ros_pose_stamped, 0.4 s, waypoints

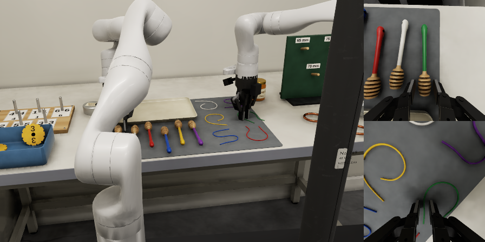R 668 -59 827, 0 0 -100, 62 -79 0, 18. L 610 383 831, -34 -4 -94, -11 99 0, 36. Camera -489 247 1348, 90 -6 -42, -8 -100 -1
right_pose: {position: {x: 0.6679, y: -0.0593, z: 0.8271}, orientation: {x: -0.945, y: -0.327, z: -0.002, w: 0.000}}
right_gripper: {position: 0.0185}
left_pose: {position: {x: 0.6104, y: 0.3832, z: 0.8313}, orientation: {x: 0.053, y: -0.983, z: 0.010, w: 0.174}}
left_gripper: {position: 0.0363}

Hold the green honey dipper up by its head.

right_pose: {position: {x: 0.6671, y: -0.0598, z: 0.8251}, orientation: {x: -0.947, y: -0.323, z: 0.002, w: 0.000}}
right_gripper: {position: 0.0000}
left_pose: {position: {x: 0.6097, y: 0.3830, z: 0.8318}, orientation: {x: 0.053, y: -0.983, z: 0.010, w: 0.174}}
left_gripper: {position: 0.0014}
